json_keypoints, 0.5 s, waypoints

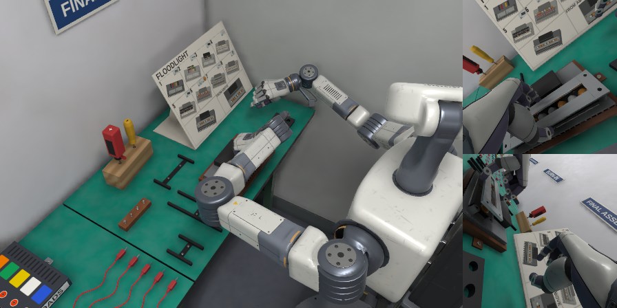R 687 -302 102, 56 38 -74, 12 84 53, 15, tips 15 26 124, 15 68 125, 6 44 74, -10 40 66, -21 39 59. L 563 -94 71, 3 -2 -100, -98 -17 -2, 34, tips 15 -12 125, 15 -78 125, 6 -45 63, -10 -43 56, -22 -42 51. Base. Camera -15 653 1068, 45 -52 -72, -75 -66 0
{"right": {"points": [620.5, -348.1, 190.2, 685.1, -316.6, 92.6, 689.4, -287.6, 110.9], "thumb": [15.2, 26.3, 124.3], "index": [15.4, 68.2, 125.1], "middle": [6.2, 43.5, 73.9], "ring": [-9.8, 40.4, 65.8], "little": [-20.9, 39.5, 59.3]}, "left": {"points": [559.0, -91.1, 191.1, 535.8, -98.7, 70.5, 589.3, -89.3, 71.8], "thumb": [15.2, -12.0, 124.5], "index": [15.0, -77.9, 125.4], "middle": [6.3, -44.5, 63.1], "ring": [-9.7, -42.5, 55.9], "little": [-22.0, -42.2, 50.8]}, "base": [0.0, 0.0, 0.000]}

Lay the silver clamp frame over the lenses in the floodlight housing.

{"right": {"points": [620.3, -348.1, 190.3, 684.9, -316.6, 92.7, 689.1, -287.7, 110.9], "thumb": [15.0, 26.4, 124.3], "index": [15.2, 68.4, 125.0], "middle": [5.8, 43.7, 73.5], "little": [-21.1, 39.6, 59.2]}, "left": {"points": [559.2, -91.5, 177.1, 543.8, -97.6, 56.7, 581.9, -90.9, 57.7], "thumb": [15.2, -24.7, 123.5], "index": [15.8, -66.1, 123.9], "middle": [6.3, -44.6, 63.1], "ring": [-9.9, -42.0, 56.4], "little": [-21.4, -41.4, 51.3]}}
